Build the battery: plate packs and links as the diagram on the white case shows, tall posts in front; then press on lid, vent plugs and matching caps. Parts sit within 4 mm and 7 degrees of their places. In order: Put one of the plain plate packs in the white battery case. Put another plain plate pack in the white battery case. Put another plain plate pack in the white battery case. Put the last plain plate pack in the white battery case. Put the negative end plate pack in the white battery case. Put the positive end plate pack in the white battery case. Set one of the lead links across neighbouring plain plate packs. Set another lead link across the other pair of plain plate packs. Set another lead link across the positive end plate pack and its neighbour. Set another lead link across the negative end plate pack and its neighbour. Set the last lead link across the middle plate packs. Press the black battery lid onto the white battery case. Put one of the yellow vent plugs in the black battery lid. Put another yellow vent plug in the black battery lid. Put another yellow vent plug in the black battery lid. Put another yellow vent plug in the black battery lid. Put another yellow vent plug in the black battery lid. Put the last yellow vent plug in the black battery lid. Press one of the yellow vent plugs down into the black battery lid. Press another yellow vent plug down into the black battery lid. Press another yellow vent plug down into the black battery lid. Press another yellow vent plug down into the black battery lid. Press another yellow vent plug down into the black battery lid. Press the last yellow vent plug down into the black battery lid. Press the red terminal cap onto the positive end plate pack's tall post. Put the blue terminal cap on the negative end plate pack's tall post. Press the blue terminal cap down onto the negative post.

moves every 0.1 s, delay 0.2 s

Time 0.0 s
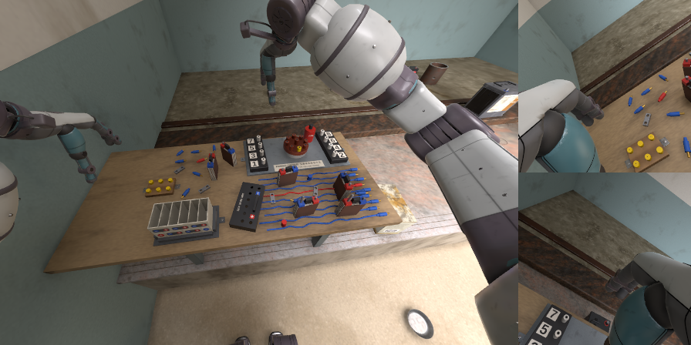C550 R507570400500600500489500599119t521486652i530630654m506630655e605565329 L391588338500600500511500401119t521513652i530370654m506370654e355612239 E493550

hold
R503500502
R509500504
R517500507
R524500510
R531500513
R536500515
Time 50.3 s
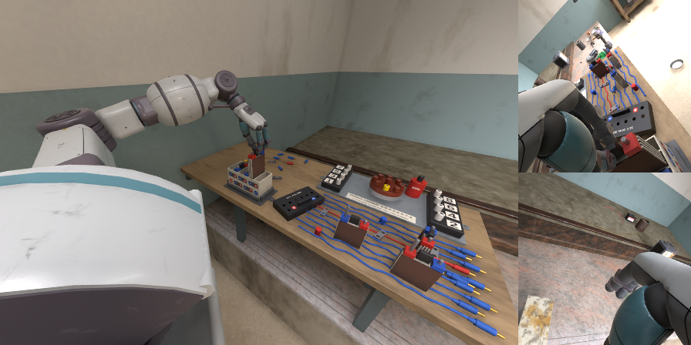C531 R667535232500600500594500533119t521486652i530630654m506630655e613551137 L498572412515598508419508558002t522454653i534430654m510432654e383540361 E570531

hold
hold
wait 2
L500505499
L501513499501500501500
L501522499501500502500
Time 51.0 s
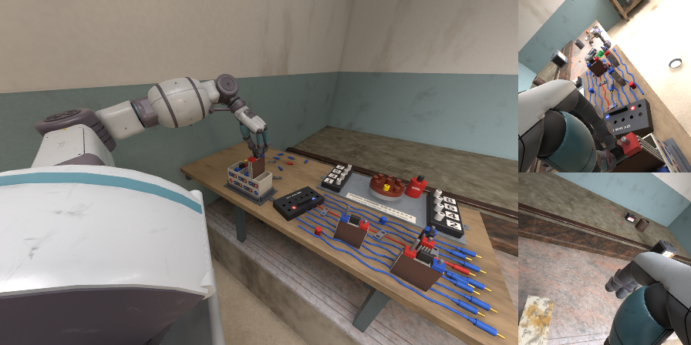C531 R667535232500600500594500533119t521486652i530630654m506630655e613551137 L498574412515599508419507558002t522454653i534430654m510432654e383539361 E570531

L502526499501500502500
L501528499e500503500
L501526499e500505500
L500521499
L500515499
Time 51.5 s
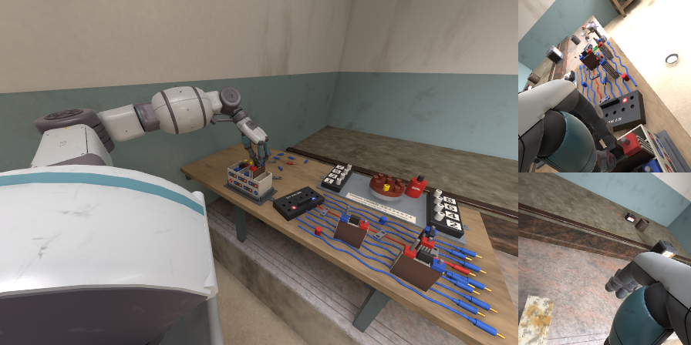C531 R667535232500600500594500533119t521486652i530630654m506630655e613551137 L498587412512599510419504558002t522454653i534430654m510432654e383540361 E570531

L499509499
L500505499
hold
L500499500
hold
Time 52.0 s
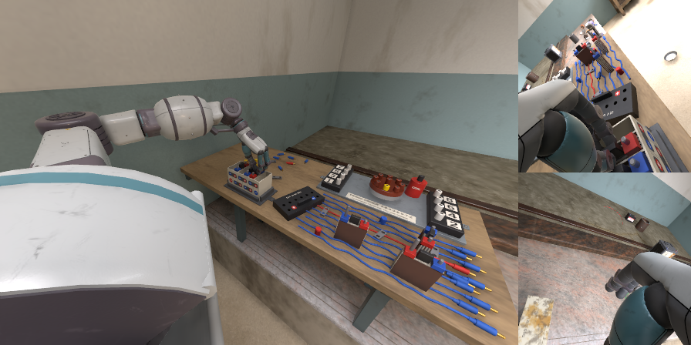C531 R667535232500600500594500533119t521486652i530630654m506630655e613551137 L498594412512599510419505558002t522453653i534430654m510432654e382540361 E570531

hold
L500500499t504480493i497511496m499508497
Lt501493498i499504499m499503499
Lt500501500i500499500m500499500
hold
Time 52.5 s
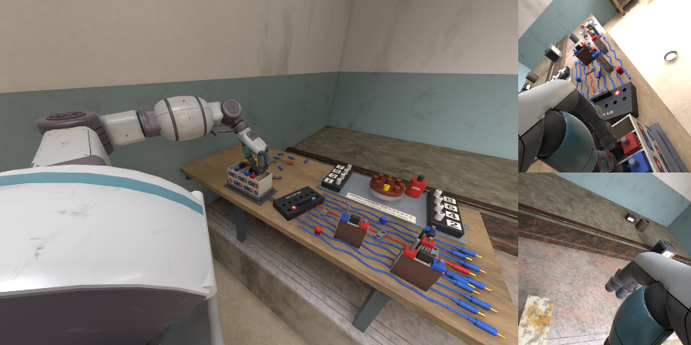C531 R667535232500600500594500533119t521486652i530630654m506630655e613551137 L498594412513599510419505558003t522454653i534430654m510432654e382540361 E570531

Li500499500
Lt500501500m500499500
L499500501t500503500i500497500m500497500
Lt500505500i500495500m500494500
Lt500506500m500494500
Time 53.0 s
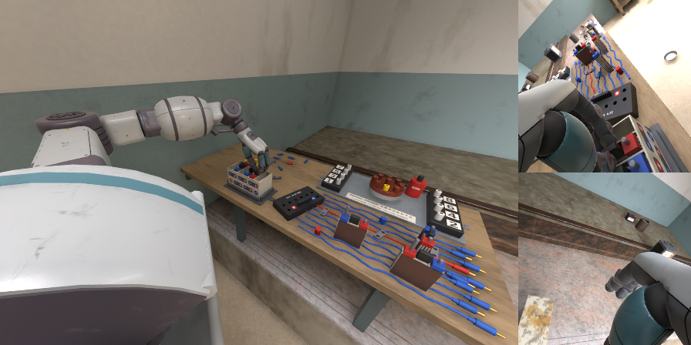C531 R667535232500600500594500533119t521486652i530630654m506630655e613551138 L498594412512599510419504558007t522455653i534427655m510429654e382540361 E570531

Lt500507500i500498500m499496500
Lt499507501m499499500
L499497500t499508501i500501500
L499493501
L499487501t499507502
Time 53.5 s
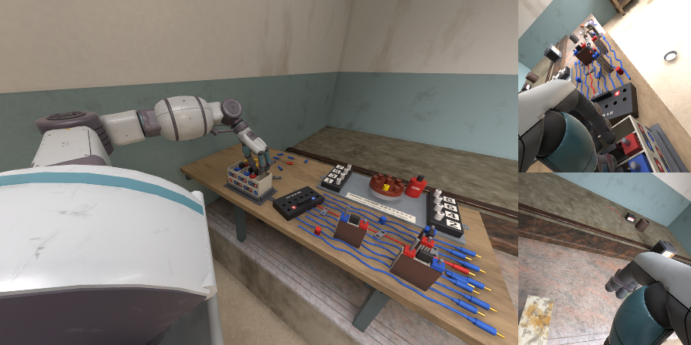C531 R667535232500600500594500533119t521486652i530630654m506630655e613551138 L498593412512599510419504558014t522458652i534424655m509423654e382540361 E570531

L501484500t499506502
L509486494500501500500
L520491486t500501500
L531494480500501500500t501496499
L538496475500502500500t501495499e515501513
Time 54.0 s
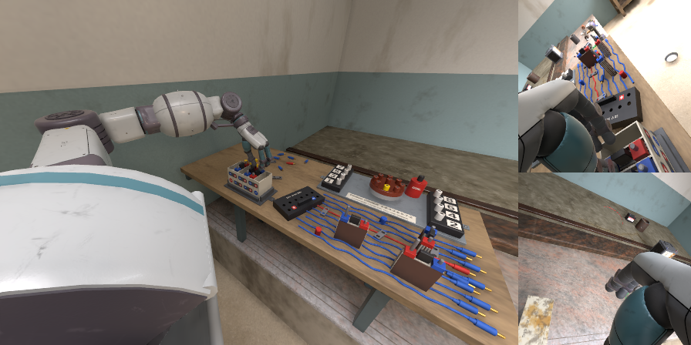C531 R667534232500600500594500533119t521486652i530630654m506630655e613551137 L501588410513599510419505559021t520465654i534424655m509424654e384539362 E570531

L543497472e519503516
L546497470500502499500
L547498469500502499500
L547498468500502499500
L547498468500502499500
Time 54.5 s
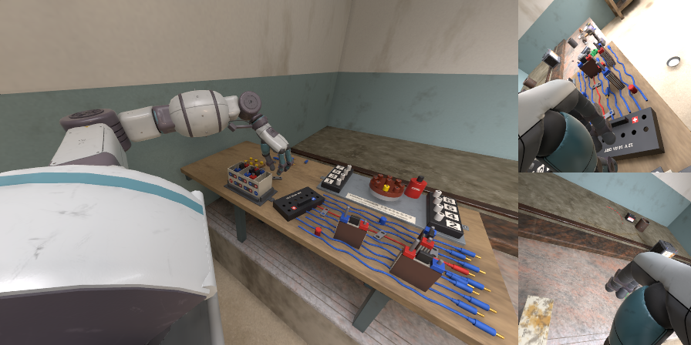C531 R667535232500600500594500533119t521486652i530630654m506630655e613551137 L524586395513599510421504561016t521461653i534424655m509424654e395540370 E570531

L547499469500502499500
L547499469500503499500
L547499469
L547499469500502499500
L548499469500502499500
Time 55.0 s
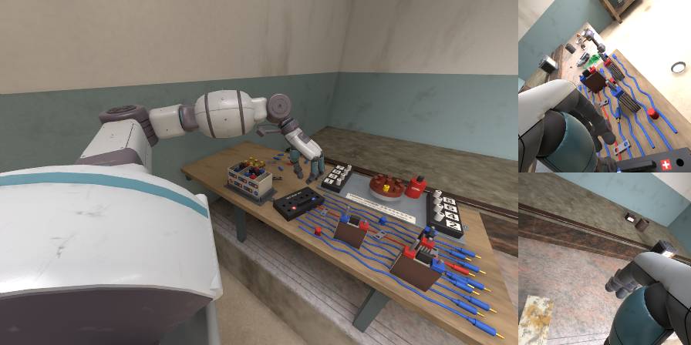C531 R667535232500600500594500533119t521486652i530630654m506630655e613551137 L545586380513599509423504564016t521461653i534424655m509424654e412540381 E570531

L547500468500502499500
L547500469501502499500
L547500469501502499500
L547500469500502499500
L547500469500502499500e551503510
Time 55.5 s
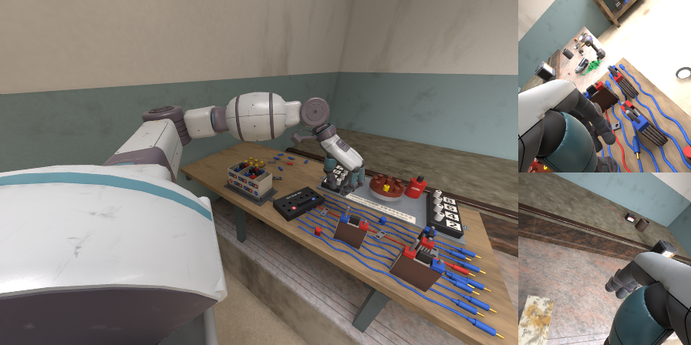C531 R667535232500600500594500533119t521486652i530630654m506630655e613551137 L570585364514599510426504567016t521461653i534424655m509424654e436543389 E570531

L547500469500502499500
L548499469500502499500
L548500468500502499500
L547502469500502499500
L545502469500502499500
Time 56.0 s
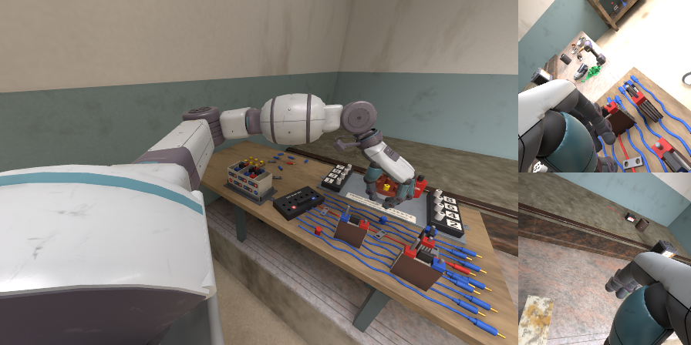C531 R667534232500600500594500533119t521486652i530630654m506630655e613551138 L594585348515599509428505569016t521461653i534424655m509424654e464544392 E570531

L540502473501502499500
L533502478e536500495
L524503484500501499500e527499495
L516502489
L507502495
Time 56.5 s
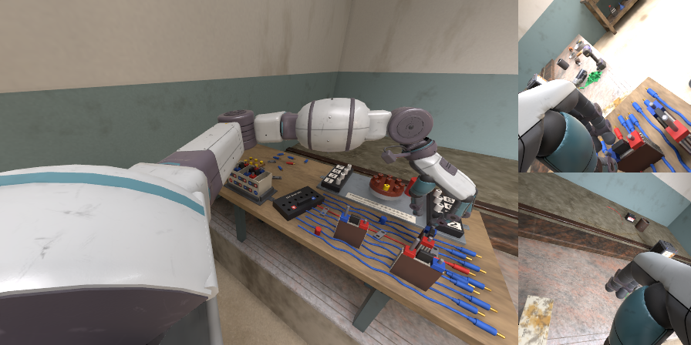C531 R667535232500600500594500533119t521486652i530630654m506630655e613551137 L615586333515598509430505572016t521461653i534424655m509424654e486545389 E570531

L502501499
hold
hold
L500504500t500502500i500497500m500498500
L500510500500501500500t500504500i500496500m500496500
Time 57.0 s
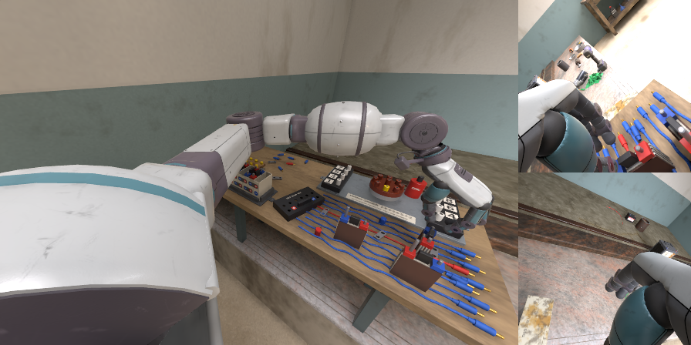C531 R667535232500600500594500533119t521486652i530630654m506630655e613551137 L618587332516598509431505572016t521461653i534424655m509424654e489546389 E570531

L500515500
L500515500i500498500
L499515500
L499514500
L500510500
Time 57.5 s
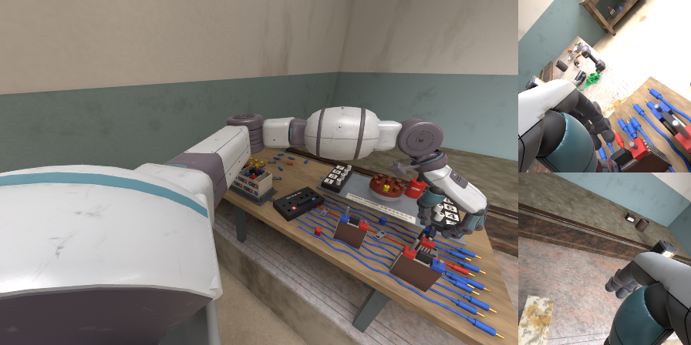C531 R667535232500600500594500533119t521486652i530630654m506630655e613551137 L618593332516598508431505572024t521464653i534420655m509420654e488548389 E570531

L500506500
L500503500
L500502500
hold
hold
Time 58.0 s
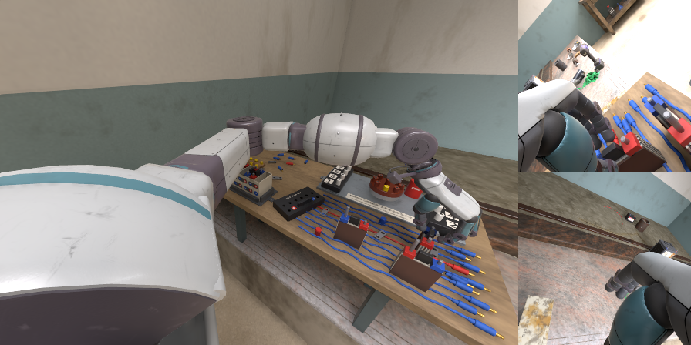C531 R667535232500600500594500533119t521486652i530630654m506630655e613551137 L617597332516598508431505572024t521464653i534420655m509420654e488550389 E570531

Lt500498500i500502500m500501500
Lt500495500i500505500m500504500
Li500505500
Lt500495500i500506500m500504500
Lt500496500i500506500m500504500
Lt500496500i500506500m500504500
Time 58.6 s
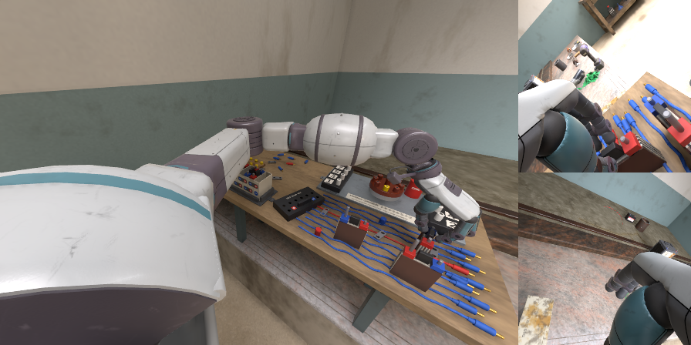C531 R667535232500600500594500533119t521486652i530630654m506630655e613551137 L617597332516598508431505572013t521459653i534426655m509424654e488550389 E570531

Lt500496500i500506500m500504500
Lt500498500i499501499m500504500
Lt500501500m500504500
Li499500499m500504500
Lm500505500
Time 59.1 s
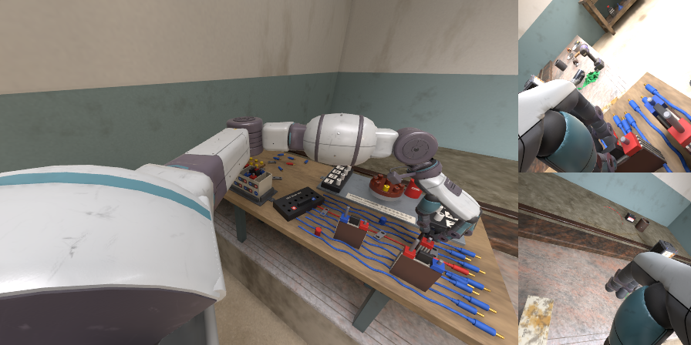C531 R667535232500600500594500533119t521486652i530630654m506630655e613551137 L617597332516598508431505572007t521457654i534429655m509430654e488550389 E570531

hold
Lt500494498i500502499m500501499
Lt501482495i499507498m500504497
Lt502473491i498511496m499509495
Lt503473490i497513495m499512494
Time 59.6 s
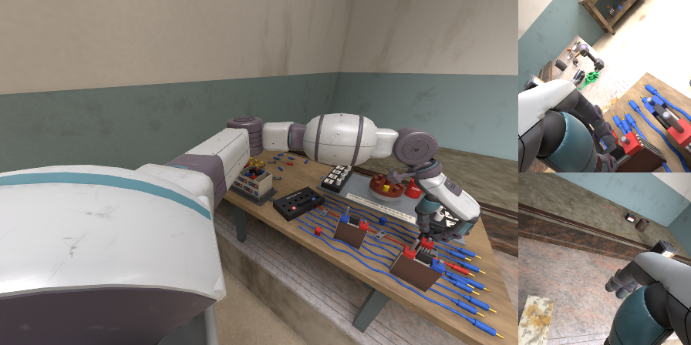C531 R667535232500600500594500533119t521486652i530630654m506630655e613551137 L617597332516598508431505572005t522456653i534429654m509432654e488550389 E570531

Li497515494m498513494
L500497501
L500494501
L500491500t503474490
L500488499e499493501
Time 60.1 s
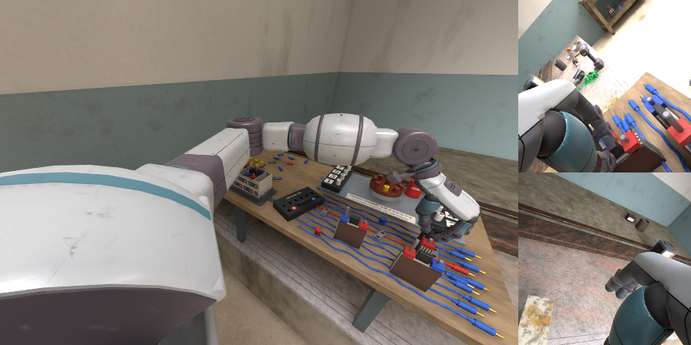C531 R667535232500600500594500533119t521486652i530630654m506630655e613551137 L617597332516598508431505572003t522454653i533429655m508433654e488550389 E570531

L500490499
L500492499
hold
hold
L499492500
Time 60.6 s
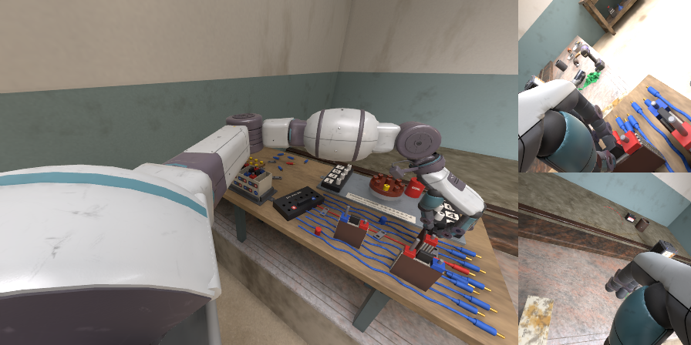C531 R667535232500600500594500533119t521486652i530630654m506630655e613551137 L617593332516598509431505572003t522454653i533429655m508433654e488547389 E570531

L499484500
L499474500
L499468499
L500458499
L500450500e505483499
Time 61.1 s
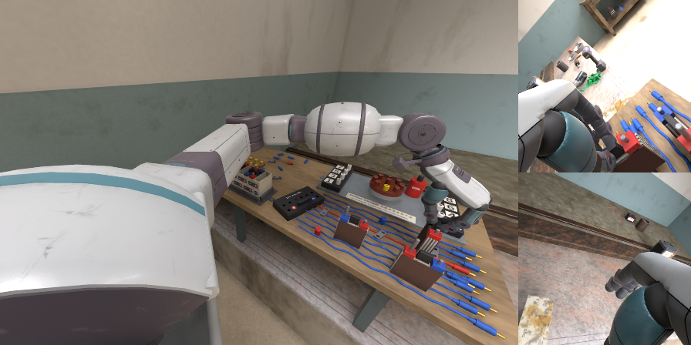C531 R667535232500600500594500533119t521486652i530630654m506630655e613551137 L617583332516598508431505572003t522454653i533429655m508433654e488545389 E570531

L500443500e507478498
L499439499e509476497
L499438498e509478497
L500438499e511479497
L500438500e512479495
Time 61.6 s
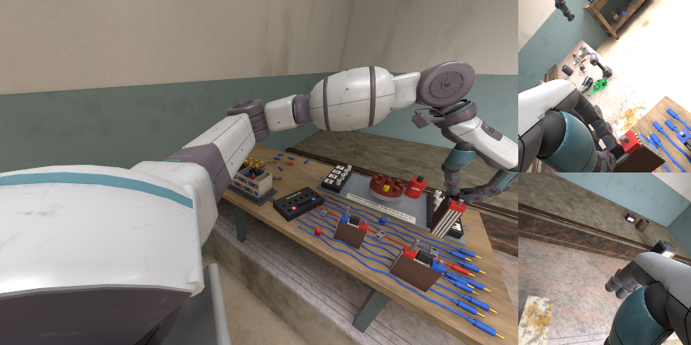C531 R667535232500600500594500533119t521486652i530630654m506630655e613551137 L617557332516598509431505572003t522454653i533429655m508433654e492536388 E570531

L500437500t502474490i497515494e512476494
L499438500e512474493
L498439501e513475492
L495439505e511476492
L490444512e504477494
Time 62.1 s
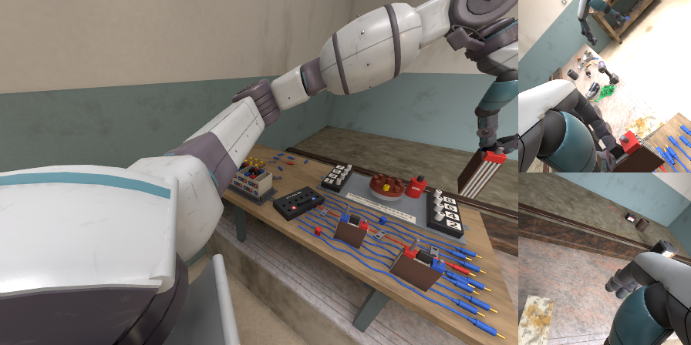C531 R667535232500600500594500533119t521486652i530630654m506630655e613551137 L617526332516598508431505572002t521454653i533429655m508433654e499523384 E570531

L480457526e490486500
L469473538e477496506
L462487546500499500500e467505510
L460492546e465506510
L460496544e464507509
